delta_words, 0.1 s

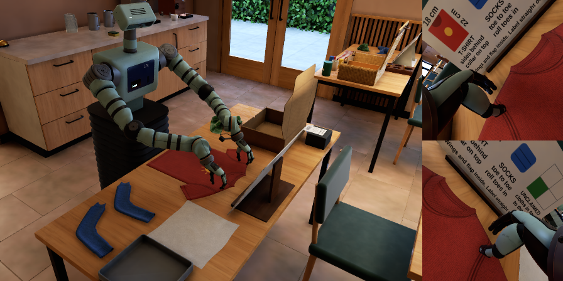R 52 938 1226, 0 100 0, 83 0 -56, 36, tips 13 16 104, 18 64 106, 4 64 105. L 186 940 1424, 0 100 0, -82 0 57, 35, tips 13 -16 104, 18 -64 106, 4 -64 105. Base. Camera 968, 1 50 87, 100 -2 0

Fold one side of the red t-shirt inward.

R down 5 away 1 tipaway 0 open 1t500499500i500500500m500500500 L down 4 tipaway 0 open 1t500501500i500500500m500500500 B500500500
